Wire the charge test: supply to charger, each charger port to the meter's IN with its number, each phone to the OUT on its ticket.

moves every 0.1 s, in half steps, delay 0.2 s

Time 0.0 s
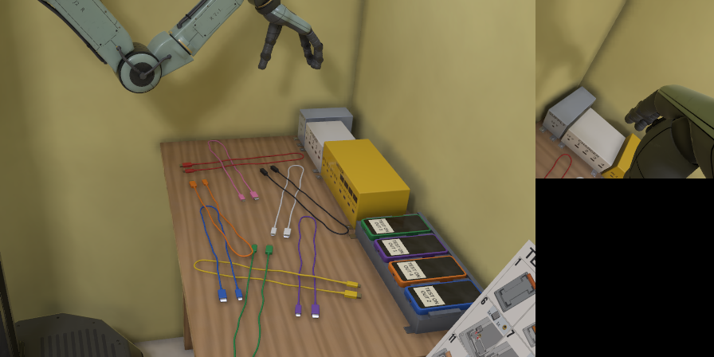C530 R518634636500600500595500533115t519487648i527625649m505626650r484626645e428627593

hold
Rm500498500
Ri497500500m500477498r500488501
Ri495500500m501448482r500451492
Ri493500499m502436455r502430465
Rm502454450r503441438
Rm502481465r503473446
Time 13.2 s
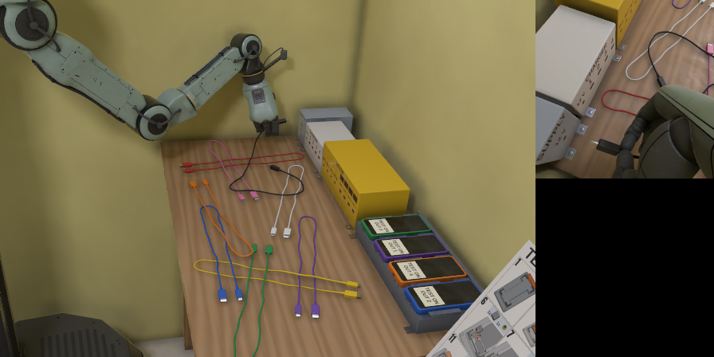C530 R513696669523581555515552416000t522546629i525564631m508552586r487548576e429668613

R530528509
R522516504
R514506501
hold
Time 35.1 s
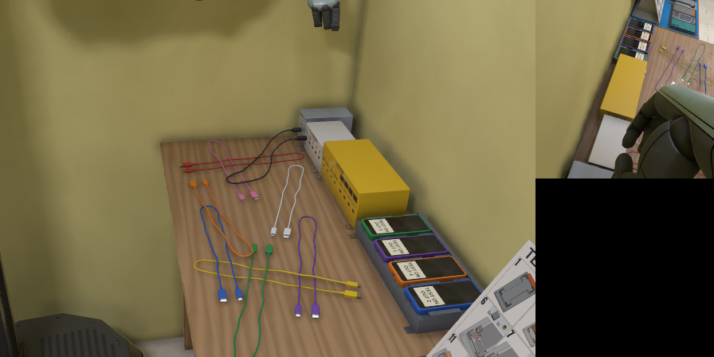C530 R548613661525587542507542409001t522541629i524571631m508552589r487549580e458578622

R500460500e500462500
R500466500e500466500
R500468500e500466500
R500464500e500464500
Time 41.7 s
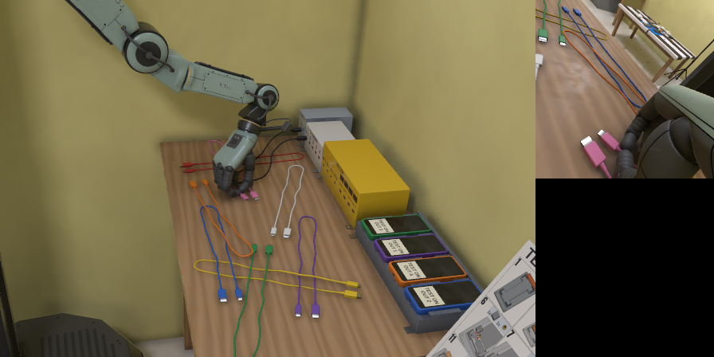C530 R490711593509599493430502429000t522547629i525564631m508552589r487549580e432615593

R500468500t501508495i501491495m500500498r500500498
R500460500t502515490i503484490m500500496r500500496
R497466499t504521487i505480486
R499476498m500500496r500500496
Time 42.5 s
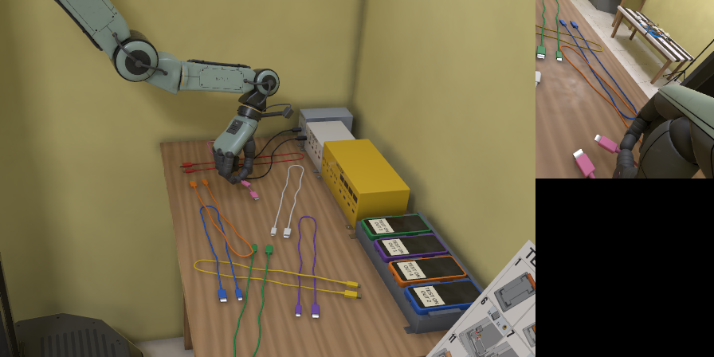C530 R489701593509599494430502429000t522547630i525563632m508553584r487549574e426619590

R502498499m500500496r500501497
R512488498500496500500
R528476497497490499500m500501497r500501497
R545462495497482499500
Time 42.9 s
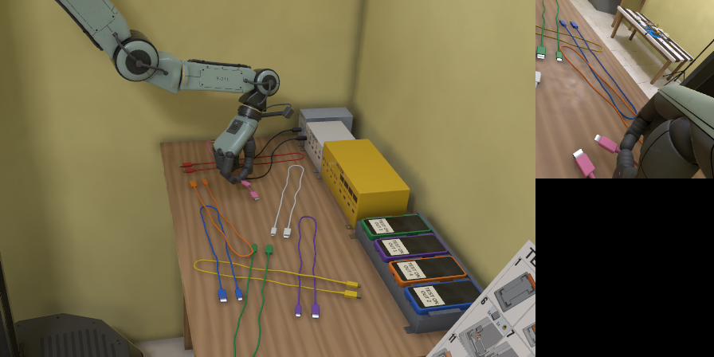C530 R490701593509599493430502429000t522548630i525563632m508553579r487550571e427619590

R556448491495476498500
R564434489494470497500
R567426490493466495500
R563416492491462496500
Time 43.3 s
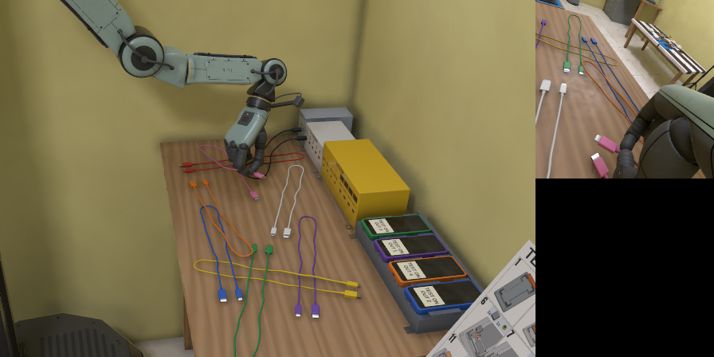C530 R499692592511599493440501420000t522548630i525563632m508554576r486551568e430616592

R554412492490458494500
R547412491494460492500r500501499
R545414490498462492500
R542422489500468491500
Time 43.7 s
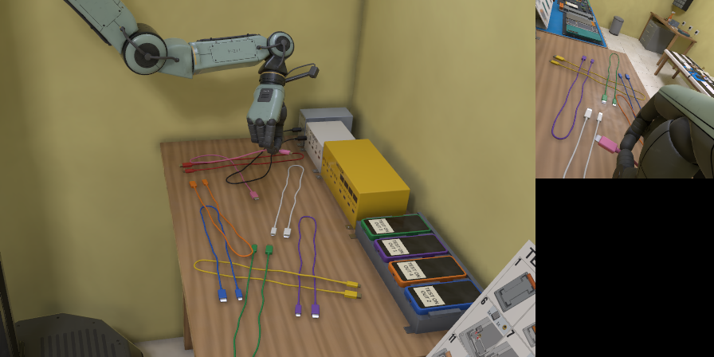C530 R513674589516598491465497406000t522548630i525563632m508554576r486551568e431616592

R539432488503474492500
R536444490505480493500
R529454491505486493500
R521468493503490494500
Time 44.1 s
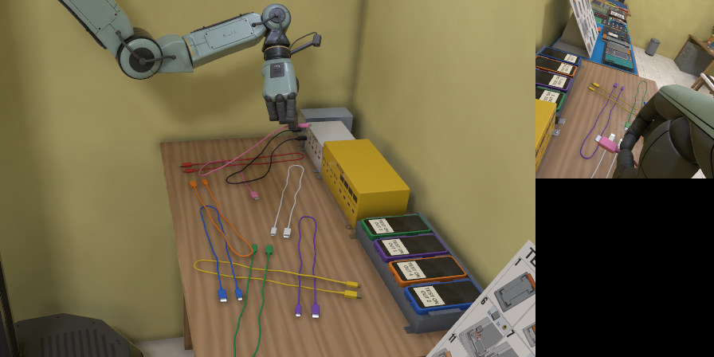C530 R524655587524597497491500400000t522548630i525563632m508554576r486552567e430617589

R516478496503494496500
R508488498
hold
hold
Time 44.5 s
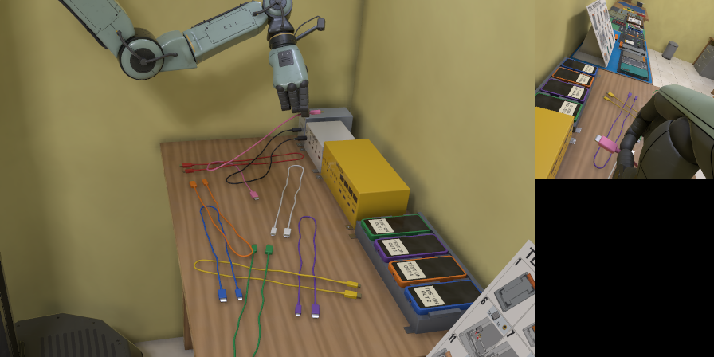C530 R528648586527596502498503400000t522548630i525563632m508554576r486552567e431617588

hold
R500506500
R500514500e497514499
R500526500e498530501
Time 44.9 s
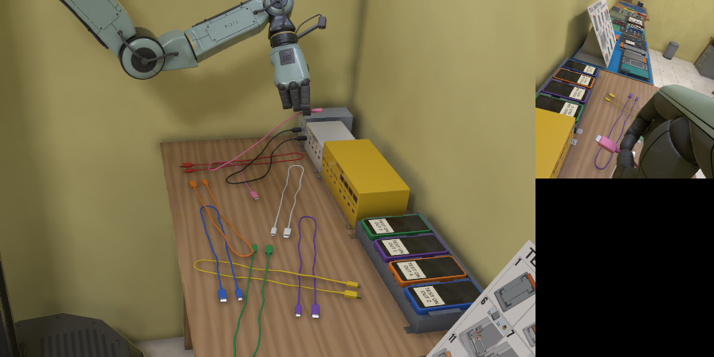C530 R528648586527596502498502400000t522548630i525563632m508554576r486552567e431617588

R500536500e500540500
R500544500e497544499
R500552500e497544499
R500552500e497544499
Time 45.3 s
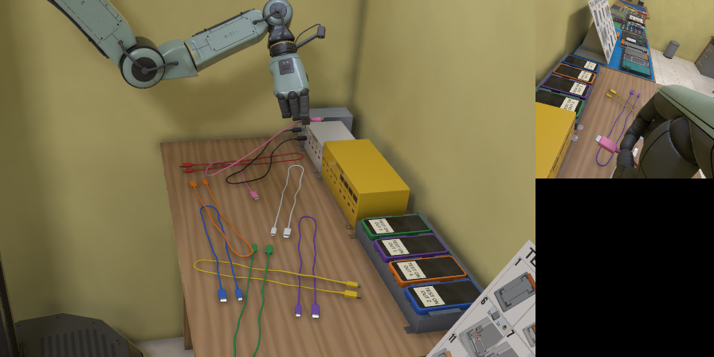C530 R528656586527596502498502400000t522548630i525563632m508554576r486552567e431625588

R500544500e497544499
R500542500e497544499
R500542500e497542499
R500538500e500540500
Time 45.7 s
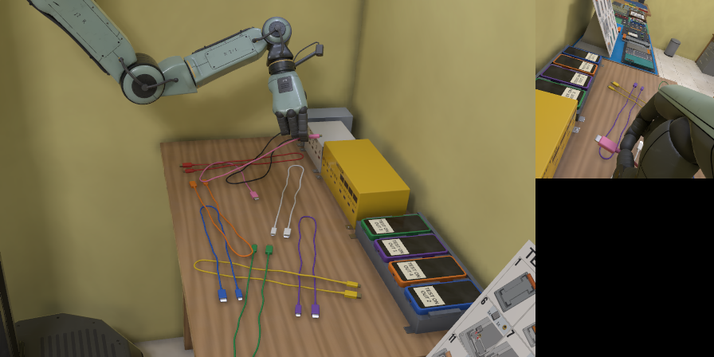C530 R528666586527596502498502400000t522548630i525563632m508554576r486552567e431632588

R500538500e500540500
R500538500e500542500
R500542500e497544499
R500544500e497544499
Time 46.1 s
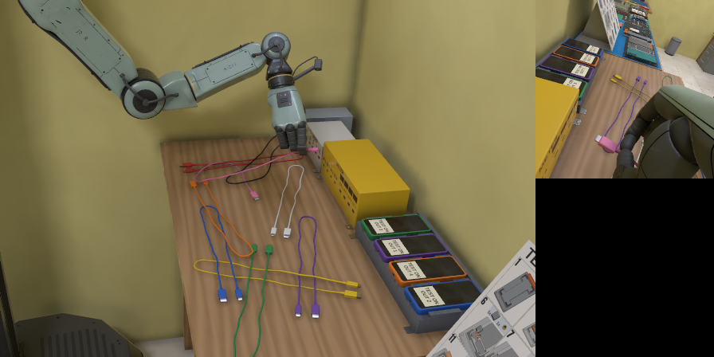C530 R528675586527596502498502400000t522548630i525563632m508554576r486552567e431641588

R500542500e497542499
R500538500e500540500
R500538500e500540500
R500538500e500540500
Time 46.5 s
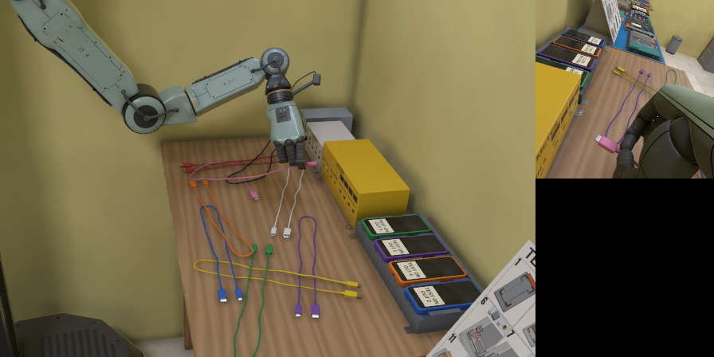C530 R528686586527596502498502400000t522548630i525563632m508554576r486552567e431653588

R500534500e500540500
R500522500e501534502
hold
hold
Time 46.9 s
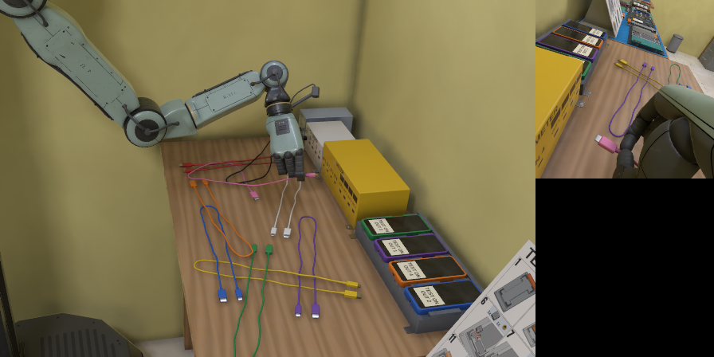C530 R528693586527596502498502400000t522548630i525563632m508554576r486552567e431660588

hold
hold
hold
R493504517500494500500
R486504539499490498500
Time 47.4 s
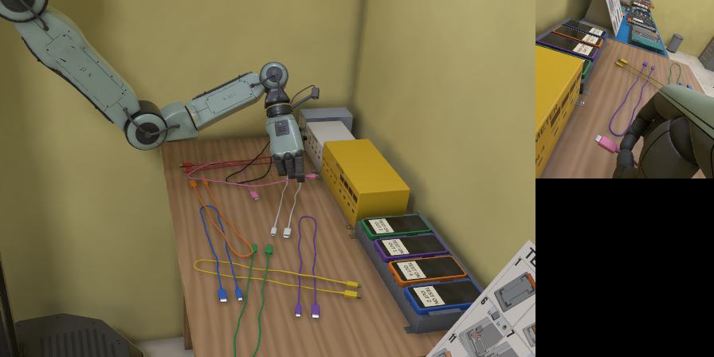C530 R528693586527596502498502400000t522548630i525563632m508554576r486552567e431662588

R478504561500486496500
R474504579500482496500
R468508594500478496500
R473512598502476495500
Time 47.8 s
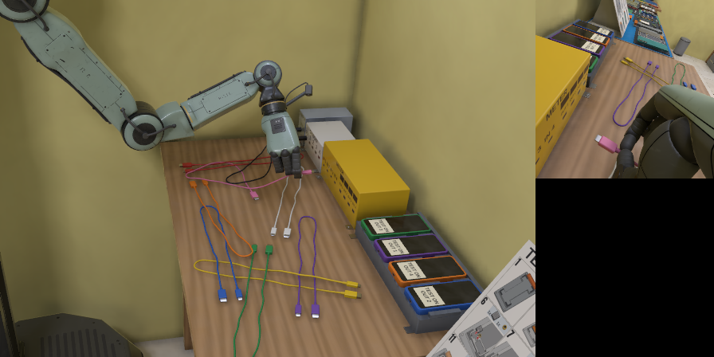C530 R526693594529596503505502400000t522548630i525563632m508554576r486552567e427663591

R501522572503480496500
R533532537502488499500
R550532514502494499500
R553526506
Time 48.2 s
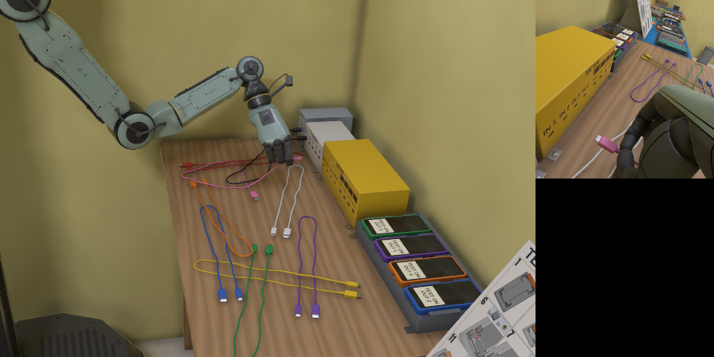C530 R523697614531595509522502402000t522548630i525563632m508554576r486552567e423664597

R542518503
R529510503
R513504500
hold
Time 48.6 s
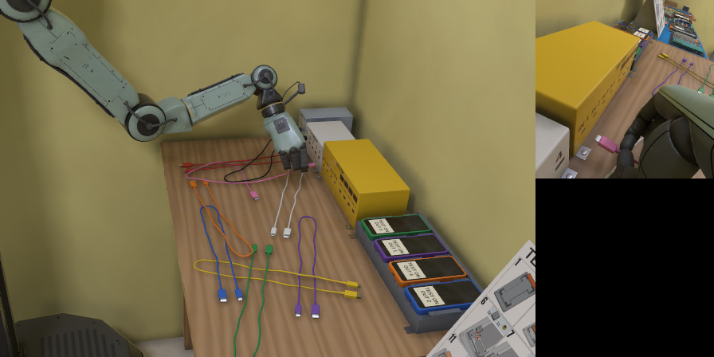C530 R533703616531595509523502403000t522548630i525563632m508554576r486552567e429660599

R501500497
hold
R500498500499500503500
R503494501497500511500
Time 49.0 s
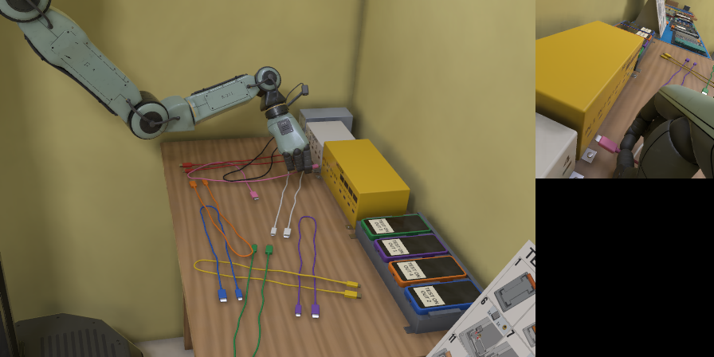C530 R534703616531595510524502403000t522548630i525563632m508554576r486552567e430659599

R506490499494500519500
R508490498494500519500
R506492499495500516500
R504494500497500511500
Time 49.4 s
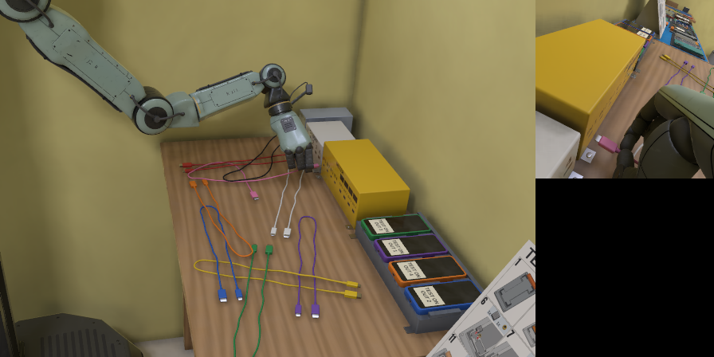C530 R534702616524597508523502403000t522548630i525563632m508554576r486552567e434656600

R504498503
R505500502
R506500503
R508500503
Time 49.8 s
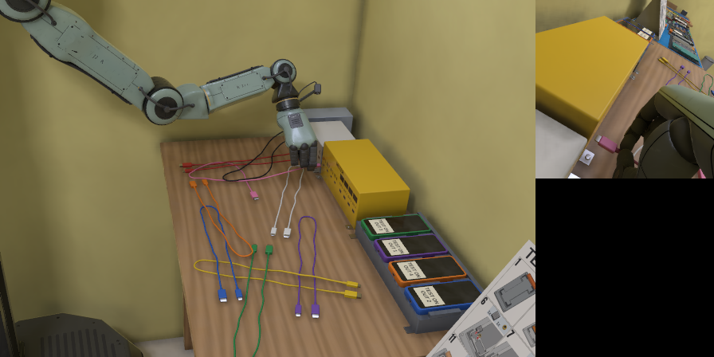C530 R535701616515599505523501403000t522548630i525563632m508554576r486552567e439651602

R508500503
hold
hold
hold
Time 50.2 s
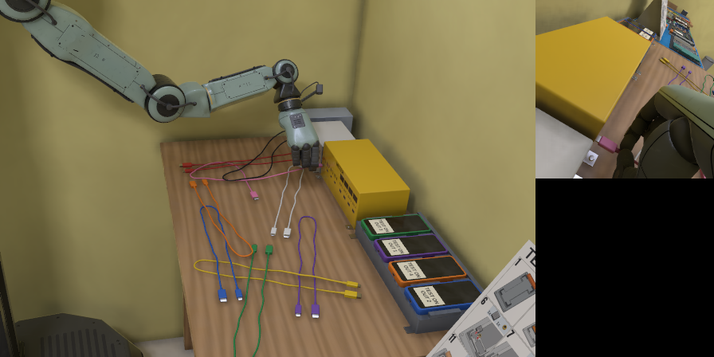C530 R536701616515599505523501403000t522548630i525563632m508554576r486552567e440649603

R506498503498502505500
R510494506496502509500
R514492506497502506500
R519494506
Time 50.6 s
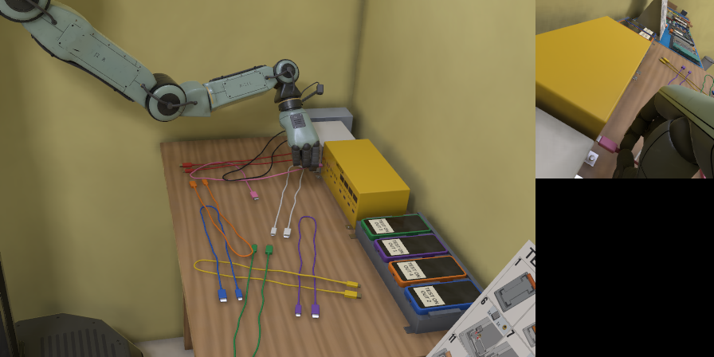C530 R536701616514599504523501403000t522548630i525563632m508554576r486552567e441648603

R523494506
R526494507
hold
Rt506521486i505479485
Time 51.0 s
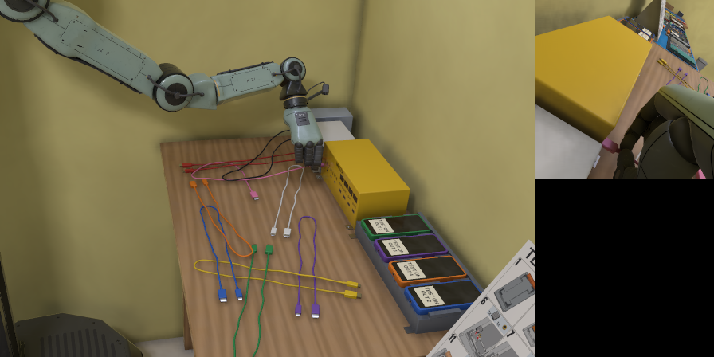C530 R538701617510599502521500402000t521548630i525564632m508554576r486552567e445643605

R508496503
R498498501
R496500500
hold
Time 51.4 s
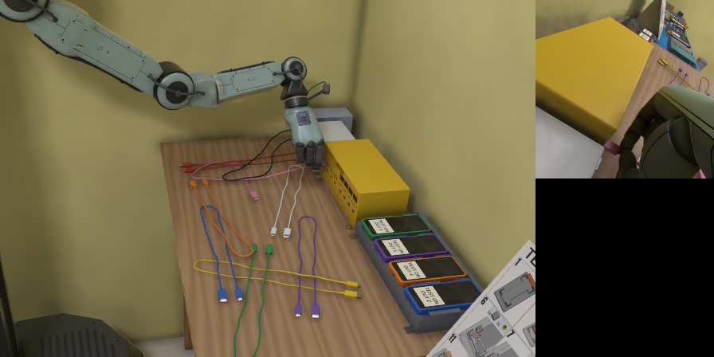C530 R538700617511599503522500402000t519548630i525564632m508554576r486552567e444644605

hold
Rt506521486
Rt505515490i503486489m500500502r500499503
Rt503502496i501499496m500499509r500498506
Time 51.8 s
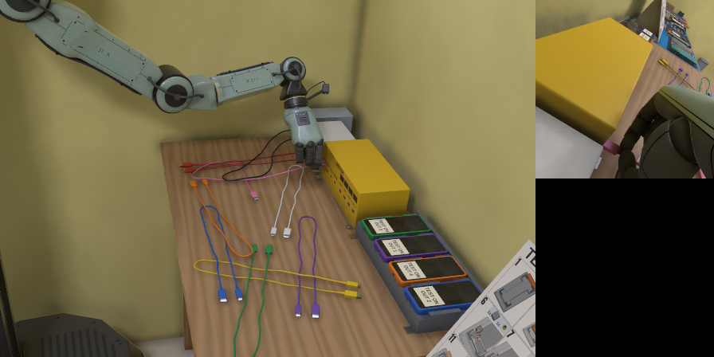C530 R538700617511599503522500402000t520548630i525563632m508554576r486552567e444644605

Rt502493499i499508498m500500507r500497511
Rt502492500i498510499m500499509r500498510
Rt501492501i498509501m500500503
Rt500497500i499503501m500500503
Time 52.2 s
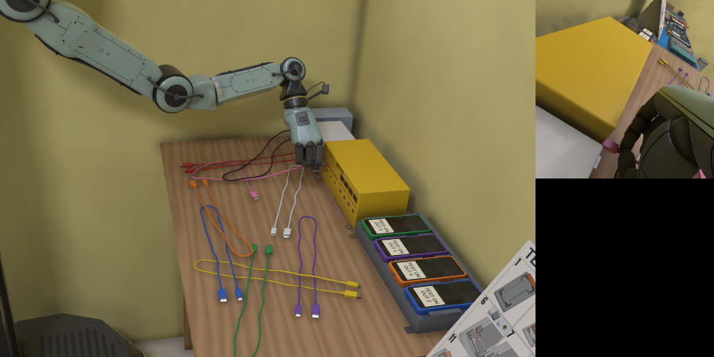C530 R538700617511599503522500402000t521547628i525565630m508553583r487549574e444644605

Rm500500503
Ri500499500
hold
R497498499
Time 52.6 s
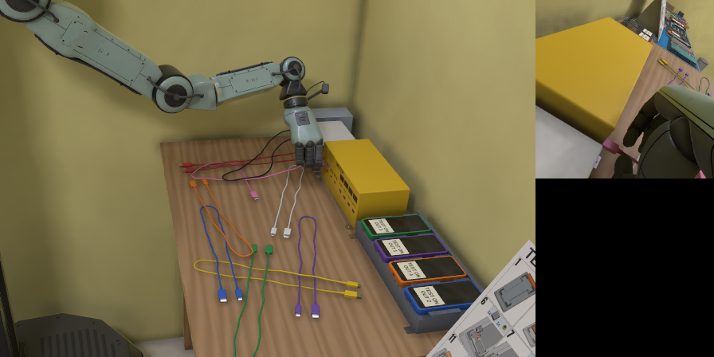C530 R538700617511599503522500402004t522540629i524573631m508552589r487548580e444644605

R495486498501500497500
R489470497502500495500
R479462491503500489500
R471460484502500487500
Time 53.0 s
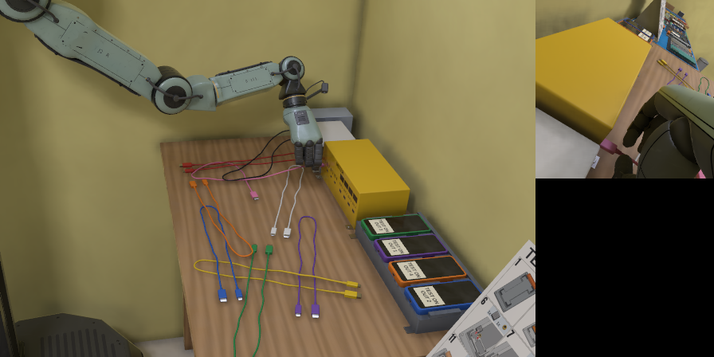C530 R537699617512599503522500402004t522540629i524573631m508552590r487548580e443645604

R463470461502500490500
R461484430
R463496413
R467500416
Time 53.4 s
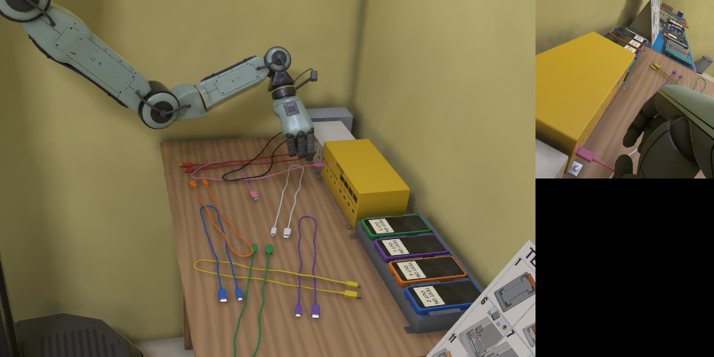C530 R530691610520598505522501402004t522540629i524573631m508552590r487548580e432658597

R473502431
R478502446t501504498i501496498m500500499r500500499
R482502457t500501500i500498500m499500500r500500499
R488500468t500502499i500498499
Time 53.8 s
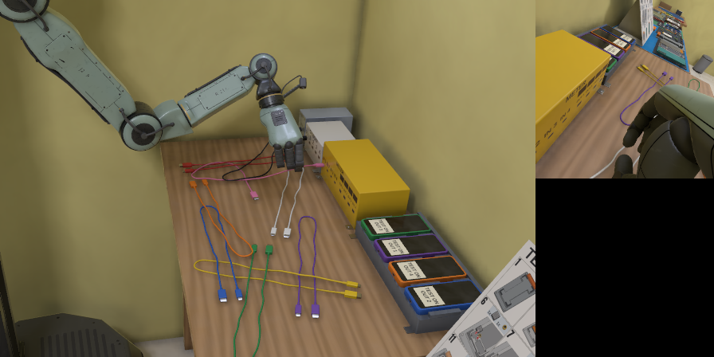C530 R524690593520598506522501402004t522540629i524573631m508552590r487548580e425665588

R492500481t501506498i501495498m500500497r500500497
Rt500500501i500499500m500501500r500500501
Rt500502499i500497499m500500498r500500499
Rt499497502i499503502m500500502r500500502
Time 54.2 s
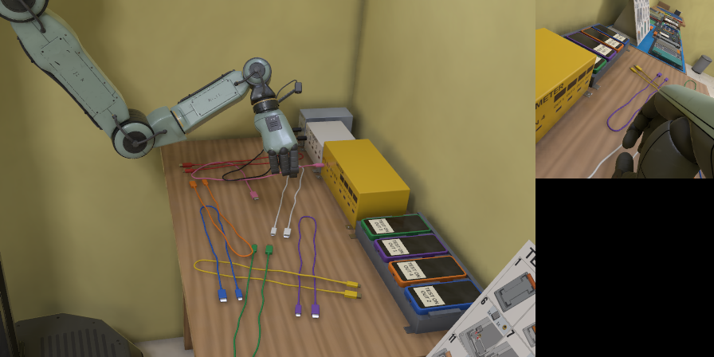C530 R521690587520598505522501402000t523545627i525568629m508552588r487548578e423667586

hold
R500496500
R500490500e499490498
R500478500e497478499
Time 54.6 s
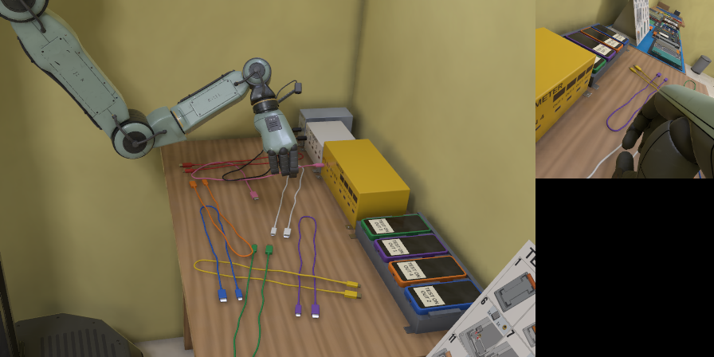C530 R521690587520598505522501402000t522543629i524570631m508552589r487548579e424667586

R500468500e497468499
R500460500e500462500
R500452500e500460500
R500450500e503460501
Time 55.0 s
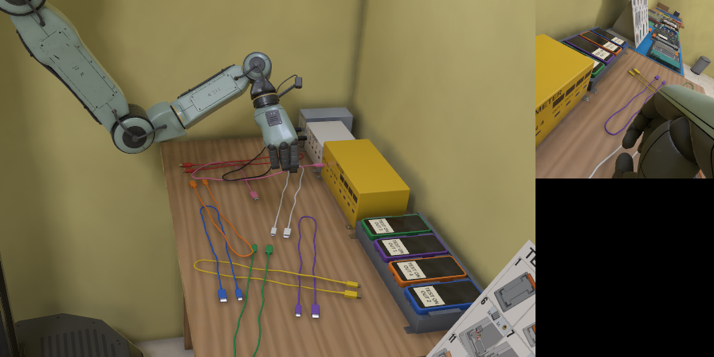C530 R521686588520598505522501402000t522542629i524571631m508552589r487548580e423662586

R500460500e500462500
R500464500e497462499
R500462500e497460499
R500458500e500460500
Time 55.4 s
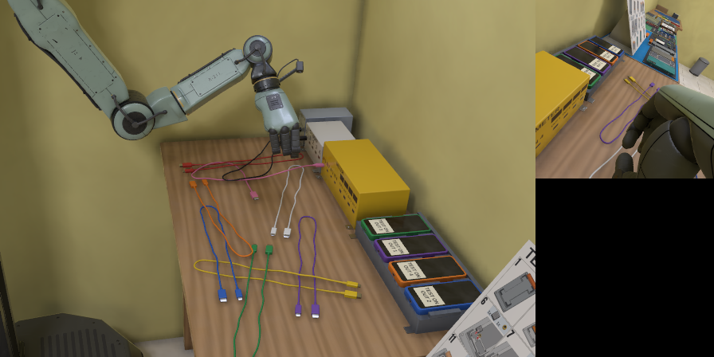C530 R521675587520598505522501402000t522542629i524571631m508552589r487548580e424651586

R500462500e500462500
R500460500e500462500
R500462500e499462498
R500460500e500462500
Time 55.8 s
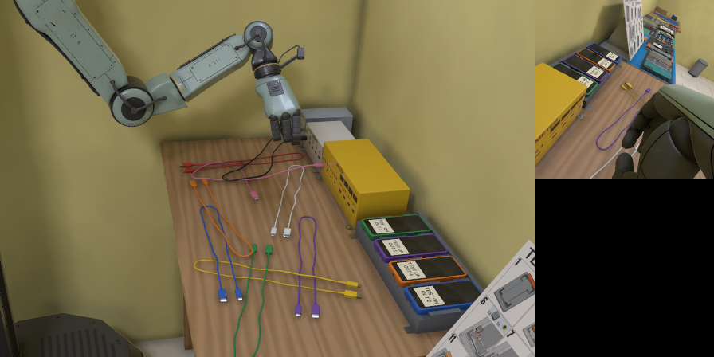C530 R521666587520598505522501402000t522542629i524571631m508552589r487548580e424642586

R500462500e499462498
R500462500e499462498
R500464500e497462499
R500460500e499460498
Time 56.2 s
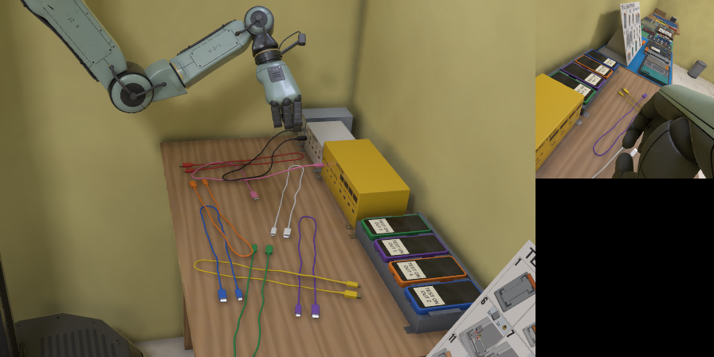C530 R521658587520598505522501402000t522542629i524571631m508552589r487548580e424636586

R500458500e500460500
R500462500e499462498
R500462500e497462499
R500462500e497460499
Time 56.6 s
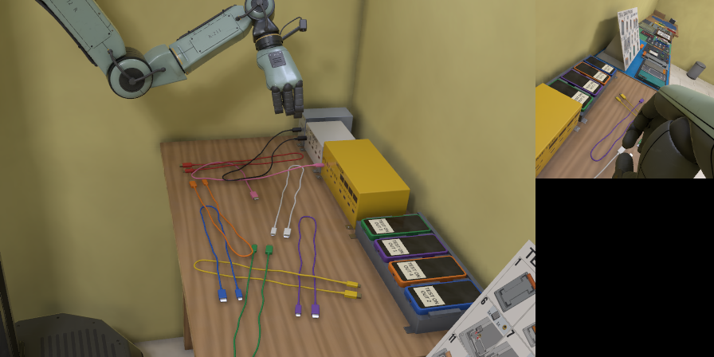C530 R521648587520598505522501402000t522542629i524571631m508552589r487548580e424625586

R500464500e497460499
R500470500e496462497
R500478500e496472497
Re497488499
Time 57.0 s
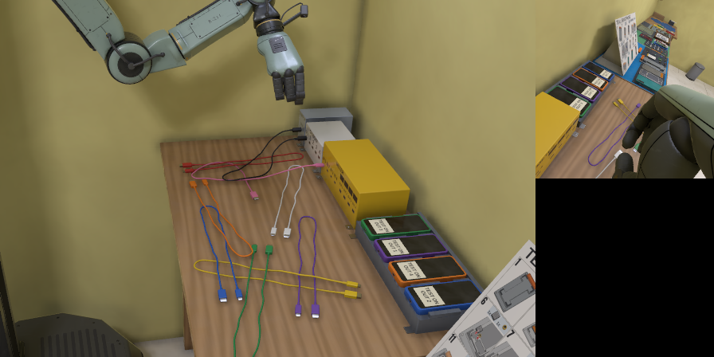C530 R521641587520598505522501402000t522542629i524571631m508552589r487548580e424618586

hold
hold
hold
hold
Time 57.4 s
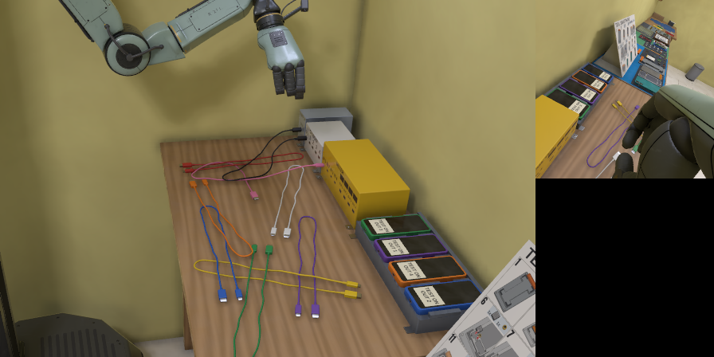C530 R521638587520598505522501402000t522542629i524571631m508552589r487548580e423614586

hold
R500498500 B500500496
B500500486
B500500472
R500500496 B500500461
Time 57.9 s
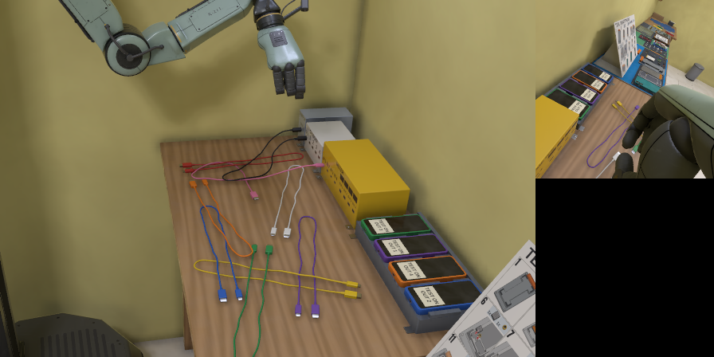C530 R521638587520598505521500402000t522542629i524571631m508552589r487548580e424614586

B500500452
B500500446
B500500443
R500498500 B500500442
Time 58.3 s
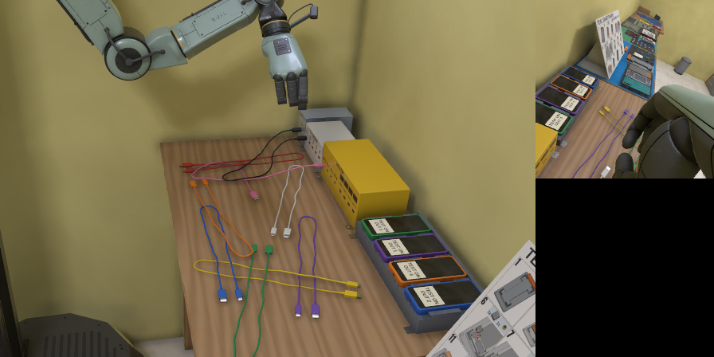C530 R523638568520598503510500401000t522542629i524571631m508552589r487548580e426614578

B500500445
B500500451
R500500500 B500500459
B500500470
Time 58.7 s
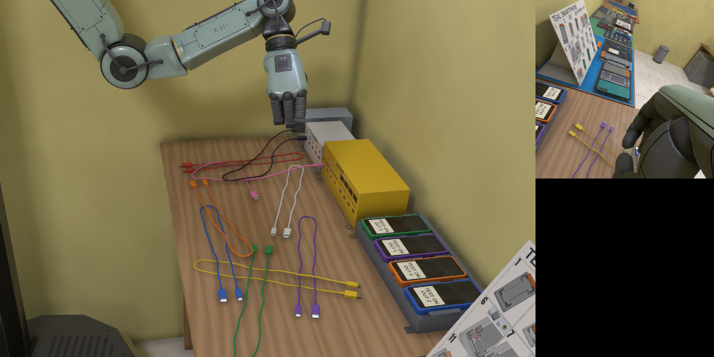C530 R521638538521598499493501400000t522542629i524571631m508552589r487548580e428614565

B500500482
R500500504 B502500494
B511500500
B524500501
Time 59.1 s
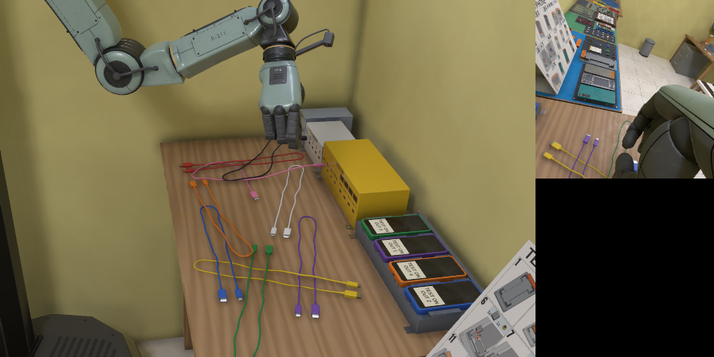C530 R518638522520598497483501401000t522542629i524571631m508552589r487548580e428614558

R507504501500500500500 B534500501
B534500500
B524500500
R496496500 B509500502
